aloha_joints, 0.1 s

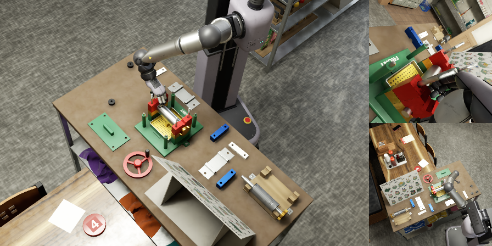R joints 138 29 -87 108 -102 85 25, 199 -510 127, 4 -8 -100, 94 34 1, 47, tips 13 8 104, 18 68 105, 3 67 105, -10 69 102. Torso joints 764. Base. Camera 1207 -950 1646, -47 27 -84, 42 91 6
[2.404, 0.504, -1.523, 1.887, -1.788, 1.487, 0.443, 0.58, 0.013, 0.008, 0.104, 0.018, 0.068, 0.105, 0.003, 0.067, 0.105, -0.010, 0.069, 0.102, 0.764, 0.000, 0.000, 0.000]

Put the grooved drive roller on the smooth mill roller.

[2.410, 0.488, -1.542, 1.885, -1.798, 1.504, 0.458, 0.62, 0.013, 0.005, 0.104, 0.018, 0.072, 0.105, 0.003, 0.072, 0.105, -0.010, 0.073, 0.102, 0.764, 0.000, 0.000, 0.000]
